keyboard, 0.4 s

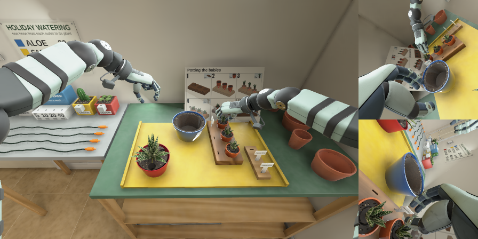R 199 418 503, -3 92 38, -95 -14 27, 18, tips 12 24 105, 20 54 106, 5 54 105, -8 34 55. L -112 287 459, 8 99 7, -94 10 -33, 36, tips 13 -15 104, 20 -64 105, 5 -64 105, -8 -34 55. Base. Camera 550, 0 64 76, 100 0 0

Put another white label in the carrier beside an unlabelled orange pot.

R> d35 r18 s40 k6 e20 j3
